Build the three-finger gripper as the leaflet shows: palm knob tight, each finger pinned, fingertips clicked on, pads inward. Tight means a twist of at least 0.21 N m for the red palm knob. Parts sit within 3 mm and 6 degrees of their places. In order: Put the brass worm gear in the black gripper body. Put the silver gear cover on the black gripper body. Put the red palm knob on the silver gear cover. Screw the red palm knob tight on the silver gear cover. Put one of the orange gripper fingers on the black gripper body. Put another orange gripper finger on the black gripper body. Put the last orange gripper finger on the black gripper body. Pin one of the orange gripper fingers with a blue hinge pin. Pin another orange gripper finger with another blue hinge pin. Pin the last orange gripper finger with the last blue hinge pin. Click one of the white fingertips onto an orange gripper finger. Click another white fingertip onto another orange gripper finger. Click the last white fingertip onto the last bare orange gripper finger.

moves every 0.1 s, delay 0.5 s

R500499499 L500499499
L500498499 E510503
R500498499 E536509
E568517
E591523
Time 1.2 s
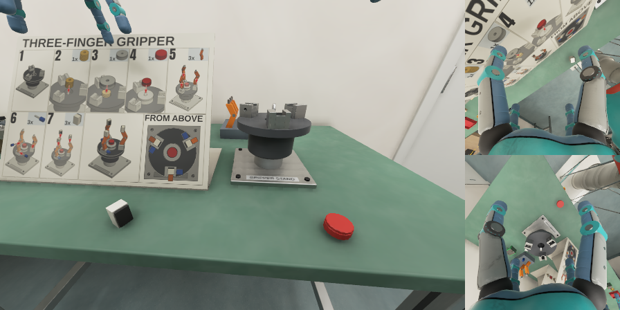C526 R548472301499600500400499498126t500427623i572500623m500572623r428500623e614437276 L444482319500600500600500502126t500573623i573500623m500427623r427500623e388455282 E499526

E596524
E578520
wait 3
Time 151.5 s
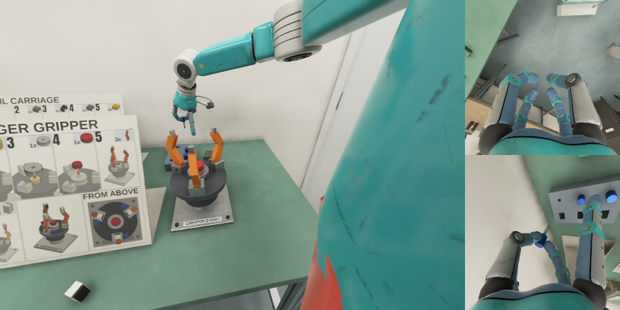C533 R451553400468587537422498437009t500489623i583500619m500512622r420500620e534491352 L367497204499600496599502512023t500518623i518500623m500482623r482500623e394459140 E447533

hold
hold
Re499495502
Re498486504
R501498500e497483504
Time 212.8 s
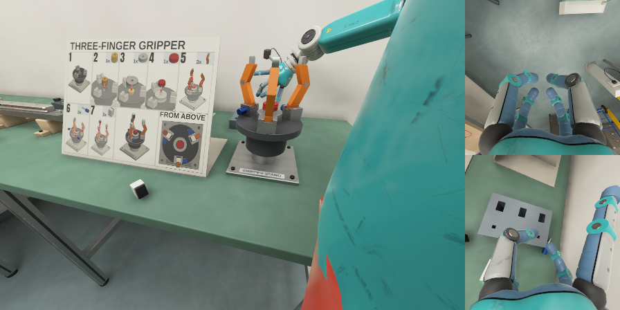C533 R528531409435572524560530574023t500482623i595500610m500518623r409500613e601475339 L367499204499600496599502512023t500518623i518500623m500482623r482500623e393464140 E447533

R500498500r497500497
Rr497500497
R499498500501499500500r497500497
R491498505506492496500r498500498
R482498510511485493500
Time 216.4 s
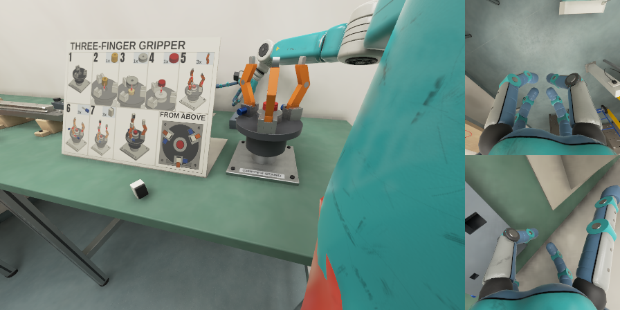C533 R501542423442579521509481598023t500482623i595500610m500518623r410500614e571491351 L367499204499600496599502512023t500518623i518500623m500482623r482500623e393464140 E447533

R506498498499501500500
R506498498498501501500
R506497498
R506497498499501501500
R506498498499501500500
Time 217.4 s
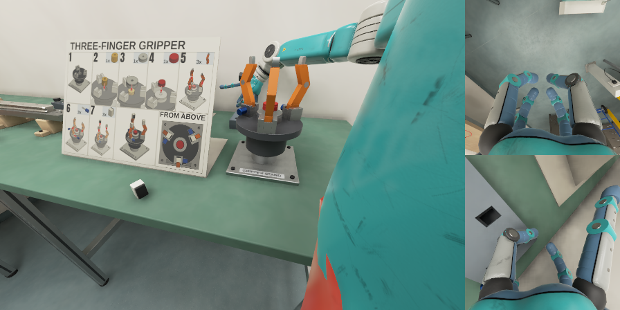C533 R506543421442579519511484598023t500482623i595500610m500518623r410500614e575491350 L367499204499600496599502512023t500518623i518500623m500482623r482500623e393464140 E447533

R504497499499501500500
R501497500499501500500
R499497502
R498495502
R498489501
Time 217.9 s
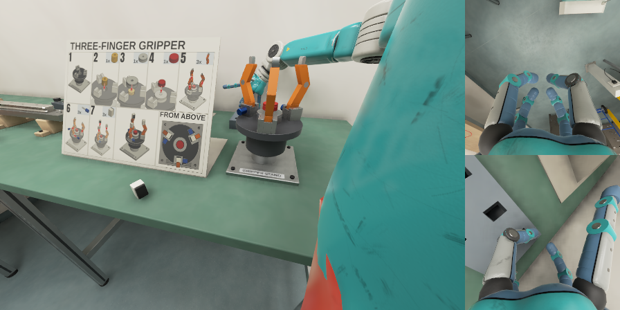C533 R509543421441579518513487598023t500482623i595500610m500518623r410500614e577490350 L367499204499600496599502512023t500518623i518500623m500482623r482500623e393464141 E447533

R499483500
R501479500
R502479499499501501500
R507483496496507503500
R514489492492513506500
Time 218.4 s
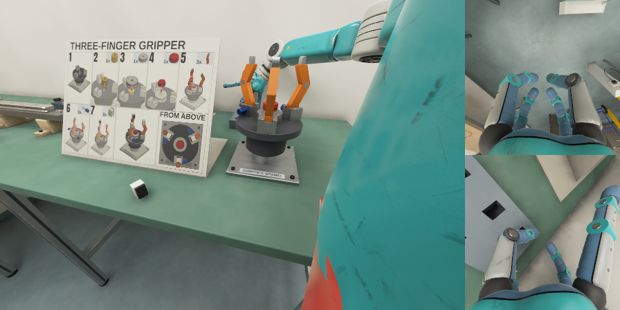C533 R509542422441579518514488598023t500482623i595500610m500518623r410500614e577490350 L367499204499600496599502512023t500518623i518500623m500482623r482500623e393464140 E447533

R519494489489518508500
R522497487488520509500
R522498486488521510500
R522498486487521510500
R522499486487521510500
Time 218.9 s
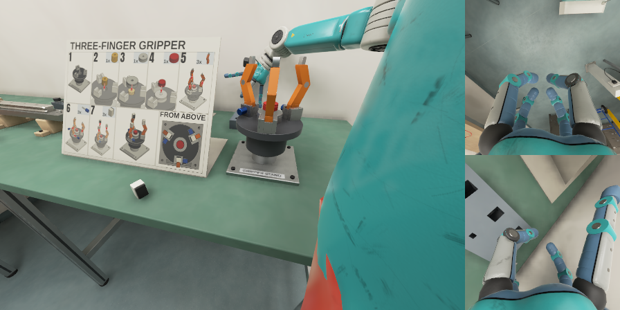C533 R511533421440578519521493597023t500482623i595500610m500518623r410500614e580485350 L367499204499600496599502512023t500518623i518500623m500482623r482500623e393464140 E447533

R522499487487521510500
R522498487487521510500
R522498486487521510500
R522499486487521510500
R520499488488520509500
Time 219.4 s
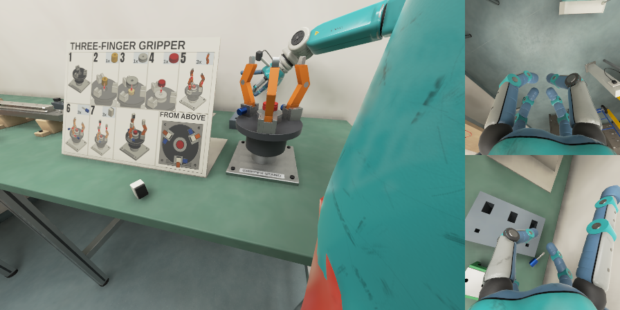C533 R522532414436572525555521581023t500482623i595500610m500518623r410500614e595478343 L367499204499600496599502512023t500518623i518500623m500482623r482500623e393464141 E447533

R513499492493512505500
hold
hold
R500499500500500500500
hold
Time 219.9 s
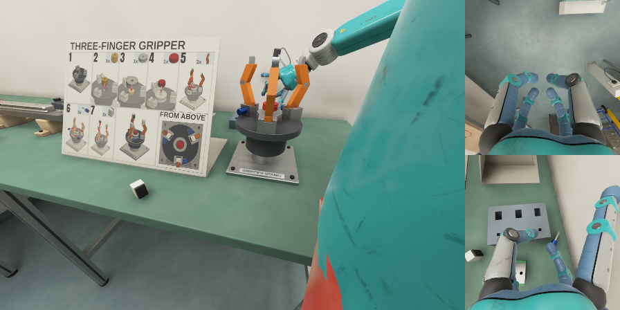C533 R534532408434567534574549546023t500482623i595500610m500518623r410500614e606469335 L367499204499600496599502512023t500518623i518500623m500482623r482500623e393464141 E447533

Rr492500493
Rt500492503i499500501m500508503r496500496
Rt500476506i491500507m500526506r504500503
Rt500457503i483500511m500543503r515500509
Rt500455498i480500512m500546498r518500510
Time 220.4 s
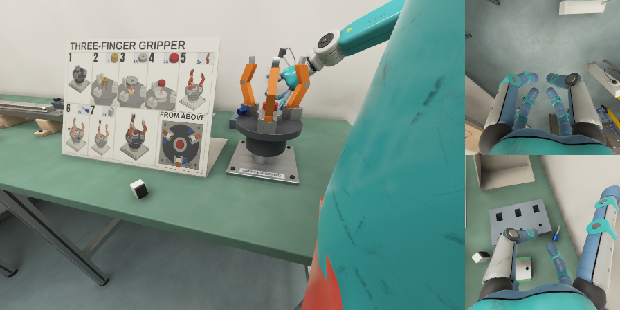C533 R536532407435567536576553539023t500482623i595500610m500518623r410500614e608466333 L367499204499600496599502512023t500518623i518500623m500482623r482500623e393464140 E447533

Ri485500508m500534495r514500507
Rt500484495r506500502
Rr501500499
Rr498500498
Rt500504500i495500500m500497499r501500497
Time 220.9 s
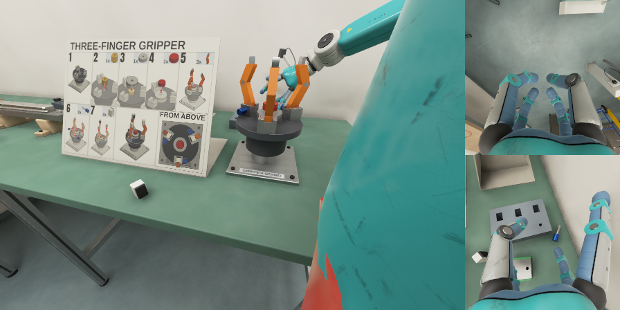C533 R536532407435567536576553539066t500460628i588500615m500539629r414500616e608467333 L367499204499600496599502512023t500518623i518500623m500482623r482500623e393464140 E447533

Rt500514500i487500500m500488499r508500497
Rt500513500m500489499
Rt500510499i490500499m500490499r505500497
Rt500506500i490500500m500490500r508500499
Rt500504500i489500500m500489500r510500500
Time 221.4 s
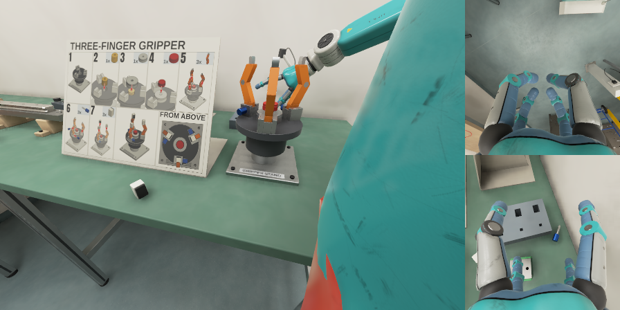C533 R536532407435567536576553539126t500428623i573500623m500572624r431500626e608466333 L367499204499600496599502512023t500518623i518500623m500482623r482500623e393464140 E447533

Rt500504500i488500500m500488500r511500500
Rt500505500i489500500m500489500r511500500
Rt500507500i488500500m500489500r511500500
Rt500508500i488500500m500488500r512500500
Rt500508500i488500500m500488500r512500500
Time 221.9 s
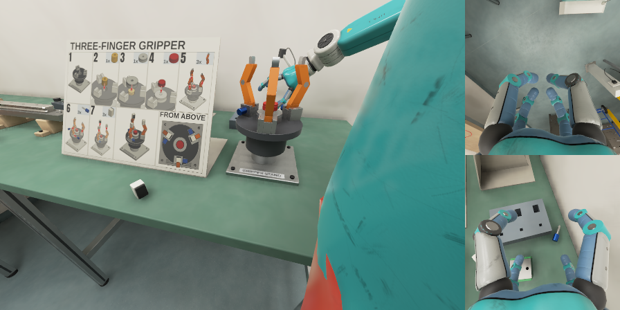C533 R536532407435567536576553539099t500444623i556500623m500556623r443500623e608467333 L367499204498600496599502512023t500518623i518500623m500482623r482500623e393464140 E447533

Rt500508500i489500500m500488500r512500500
Rt500510500i495500500m500495500r506500500
Rt500512500i495500500m500495500r506500500
Rt500509500i499500500m500499500r502500500
Rt500503499i492500498m500492498r509500498
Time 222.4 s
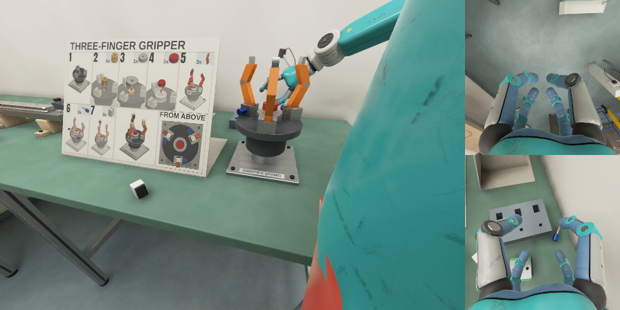C533 R536532407435567536576553539073t500453623i539500623m500540623r459500623e608467333 L367499204499600496599502512023t500518623i518500623m500482623r482500623e393464140 E447533

Rt500503500i499500500m500499500r502500500
Rt500503499i496500499m500495499r505500499
Rt500508498i491500497m500491497r508500497
Rt500501500i499500500m500499500r501500500
Rt500500501i503500501m500504501r496500501
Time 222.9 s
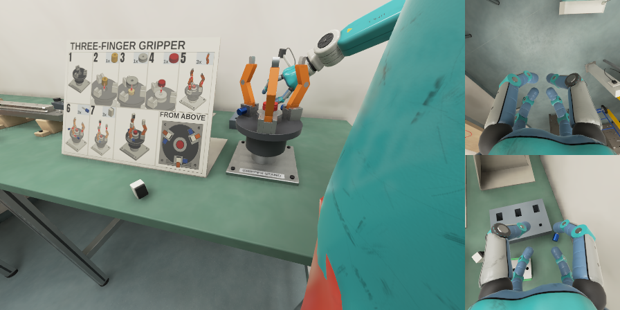C533 R536532407435567536576553539051t500466623i531500623m500531623r468500624e608467333 L367499204499600496599502512023t500518623i518500623m500482623r482500623e393464140 E447533

hold
hold
hold
Ri501500500
hold
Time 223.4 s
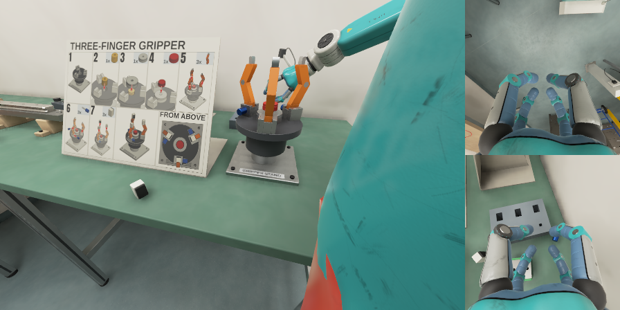C533 R536532407435567536576553539037t500472622i523500621m500523621r477500621e608467333 L367499204499600496599502512023t500518623i518500623m500482623r482500623e393464140 E447533

hold
hold
hold
hold
hold
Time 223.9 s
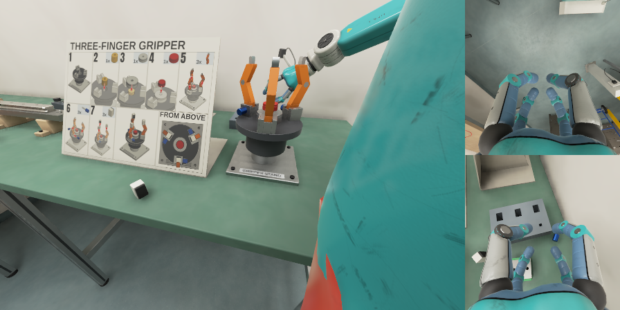C533 R536532407435567536576553539045t500470623i529500623m500529623r471500623e608467333 L367499204499600496599502512023t500518623i518500623m500482623r482500623e393464140 E447533

hold
hold
R500500502500503500500
R500502505501506501500
R500503506501508501500
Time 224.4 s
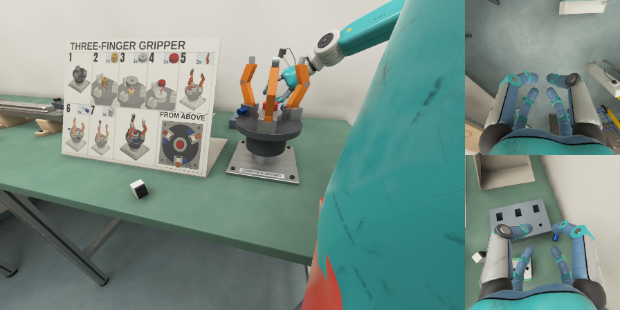C533 R536532407435567536576553539045t500470623i529500623m500529623r471500623e608467333 L367499204499600496599502512023t500518623i518500623m500482623r482500623e393464140 E447533

R500503506501508501500
R500503506501507501500
R499502506501507501500
R499503506501508501500
R500503506501508500500
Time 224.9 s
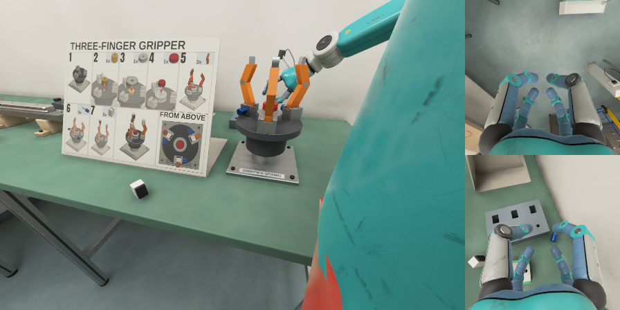C533 R536533408437566540577553535045t500470623i529500623m500529623r470500623e607466333 L367499204498600496599502512023t500518623i518500623m500482623r482500623e393464141 E447533

R500503506501507500500
R500502506501507501500
R499503506501508502500
R500502507501508501500
R501501507501508501500
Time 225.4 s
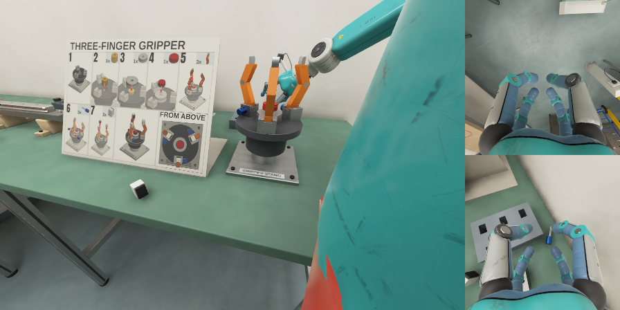C533 R535536412442564550581554524045t500470623i529500623m500529623r470500623e603462336 L367499204498600496599502512023t500518623i518500623m500482623r482500623e393464140 E447533

R502502506501508501500
R502503506501508500500
R501503506501507500500
R501501503500504500500
R501500500
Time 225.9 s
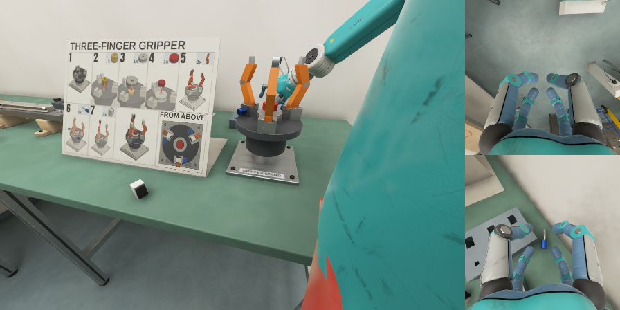C533 R535537416448562559582555514045t500470623i529500623m500529623r470500623e596457340 L367499204498600496599502512023t500518623i518500623m500482623r482500623e393464140 E447533

hold
hold
hold
hold
R500498500
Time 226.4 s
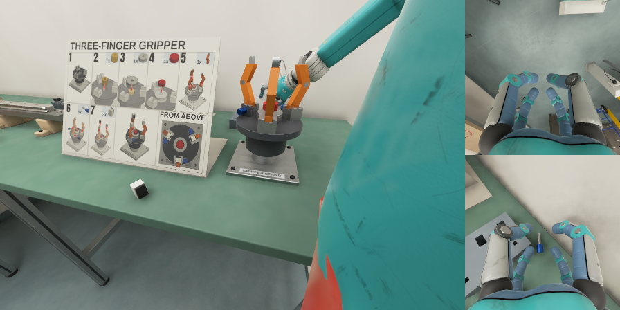C533 R535539418455562564583556505045t500470623i529500623m500529623r470500623e594457342 L367499204499600496599502512023t500518623i518500623m500482623r482500623e393464140 E447533

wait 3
R499504500
R499510500
R499512501
R499511501
R499510500
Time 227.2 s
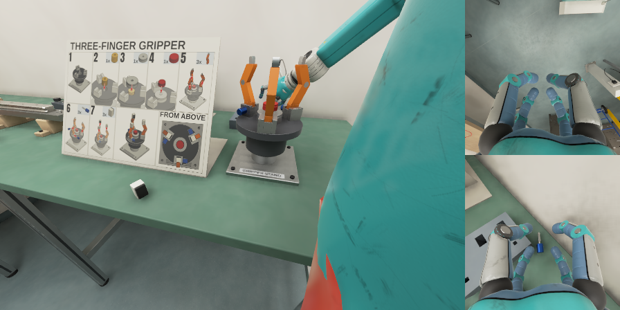C533 R535540418455562564583556505045t500470623i529500623m500529623r470500623e593457342 L367499204499600496599502512023t500518623i518500623m500482623r482500623e393464140 E447533

R500508499
R501508499
R501507500
R500507500
R500506500
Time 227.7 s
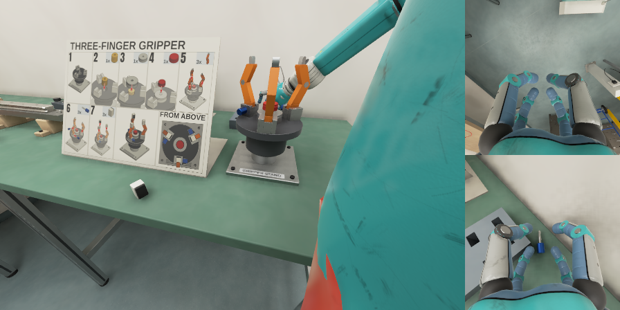C533 R534545419455562564583556505045t500470623i529500623m500529623r470500623e593462344 L367499204499600496599502512023t500518623i518500623m500482623r482500623e393464140 E447533

R501503499500499500500
R501500499
R501500500500500500500
hold
Rt500504500i496500500m500496500r503500500
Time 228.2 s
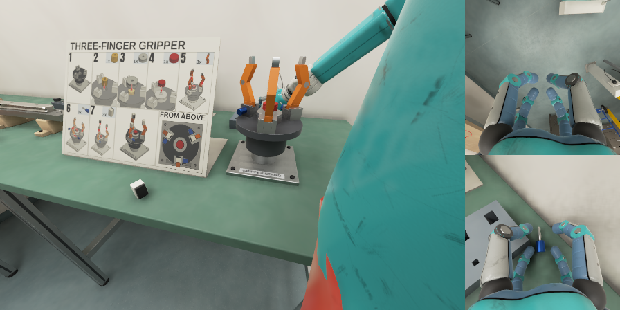C533 R534550419455562564583556505045t500470623i529500623m500529623r470500623e593467344 L367499204499600496599502512023t500518623i518500623m500482623r482500623e393464140 E447533

R501500500t500505500i495500500m500495500r504500500
R502501501t500505500r504500500
R502500501t500501500i499500500m500499500r500500501
R502500501t500505498i494500498m500494498r506500498
R502500501t500509496i487500495m500487495r512500495
R502500501t500514494i480500491m500481491r519500491
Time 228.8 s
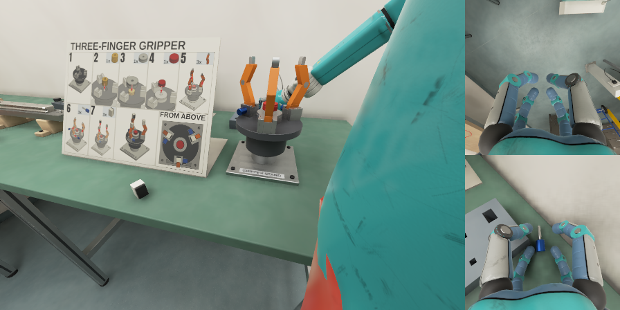C533 R534551419454562564583556505045t500470623i529500623m500529623r472500623e593468344 L367499204499600496599502512023t500518623i518500623m500482623r482500623e393464141 E447533

Ri484500493m500484493r515500494
Rt500506498i491500496
Rt500490505i514500507m500507504r493500504
Rm500508504r492500504
Rm500509504r491500504
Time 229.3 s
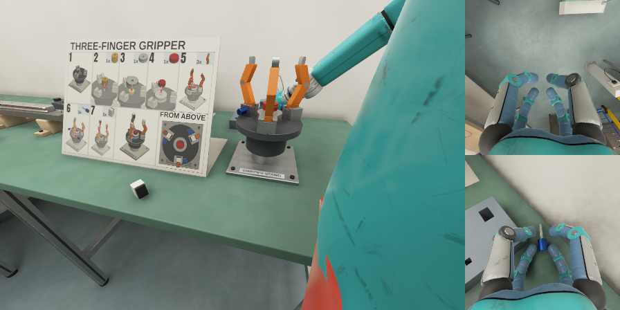C533 R535552419454562564583556505028t500479622i521500621m500520621r480500621e593469344 L367499204499600496599502512023t500518623i518500623m500482623r482500623e393464141 E447533

hold
Rt500501501i499500501m500499501r500500501
Rt500504501i496500501m500494500r506500500
R501501500t500505500i495500500m500493499
R500501500t500506500i494500500m500493499r506500499
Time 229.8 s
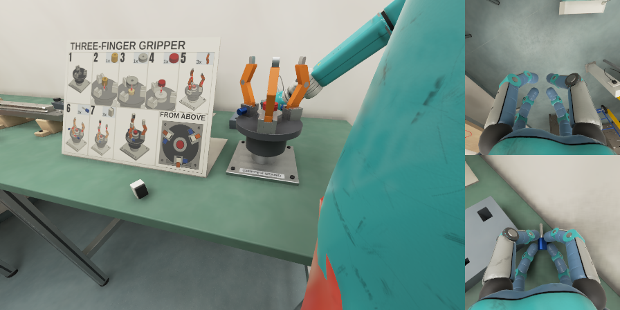C533 R535552420454562564583556505026t500481622i516500621m500521623r480500623e593470344 L367499204499600496599502512023t500518623i518500623m500482623r482500623e393464140 E447533

R500501500t500503499i495500498m500495498r505500498
Rt500506497i490500495m500488494r511500494
Rt500509494i485500491m500482490r517500490
Rt500510494i485500491m500480489r519500489
Rt500506496i490500494
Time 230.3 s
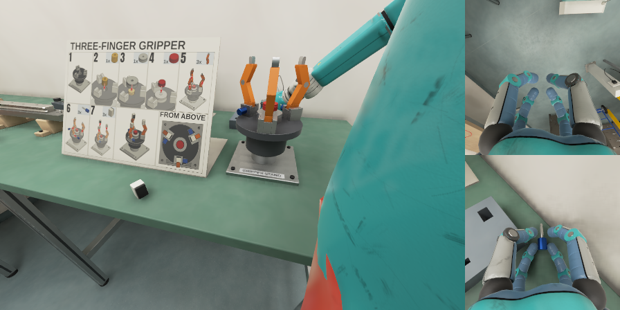C533 R535552420454562564583556505025t500481624i519500624m500519624r481500624e593470344 L367499204499600496599502512023t500518623i518500623m500482623r482500623e393464141 E447533

Ri496500497
Ri496500498
R501497500
R502494500
R502491499
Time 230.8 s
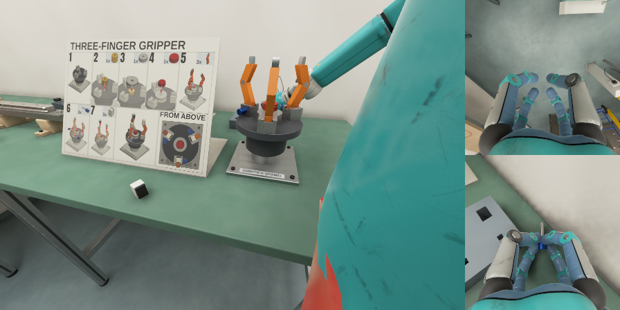C533 R535553420454562564583556505012t500491619i505500617m500517623r484500622e593470344 L367499204499600496599502512023t500518623i518500623m500482623r482500623e393464141 E447533

R502489498
R501491499
R501495500
hold
hold
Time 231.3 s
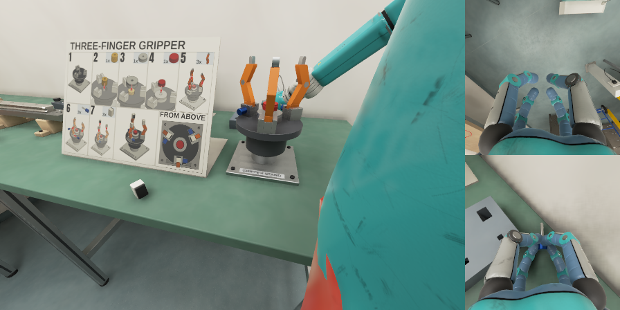C533 R535552420454562564583556505012t500491618i504500617m500517623r484500622e594469344 L367499204499600496599502512023t500518623i518500623m500482623r482500623e393464140 E447533

R502491497
R505484495
R506481494
R506480494
R507474494
